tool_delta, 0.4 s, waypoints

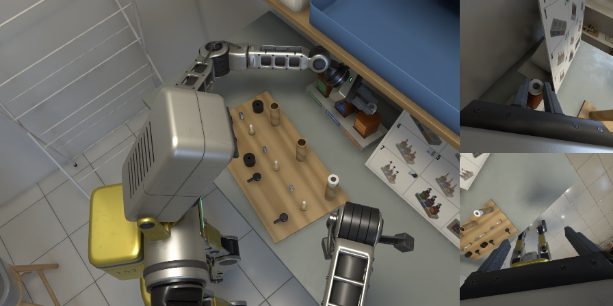R 114 840 202, 0 100 0, 12 0 -99, 110. L 272 1047 689, 69 61 -38, -48 0 -88, 27. Base. Camera 2049, -11 88 47, 99 13 0

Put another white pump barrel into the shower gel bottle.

R500500500 L494500505500500500514 B500500500
